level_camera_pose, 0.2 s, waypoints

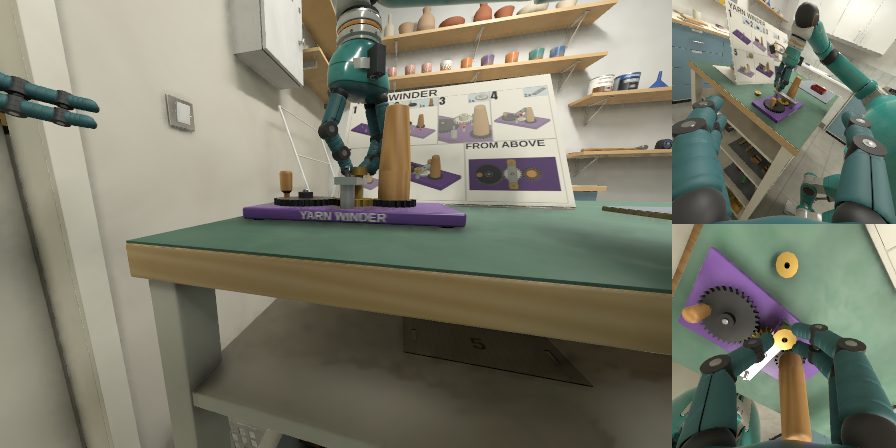R 32 -27 333, 1 100 0, 86 -1 50, 18, tips 0 -19 145, 12 16 145, -12 16 146. L -301 -113 238, 95 7 29, 30 -33 -90, 126, tips 0 75 145, 12 -74 147, -12 -74 147. Base. Camera 43, 0 18 98, 100 0 0
R508493333501600500586499550018t500500500i500500500m500500500 L425472309595507529530467410126t500500500i500500500m500500500 B500500500

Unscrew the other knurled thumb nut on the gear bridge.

R508493333501600500552499585003t500516494i500491497m500490496
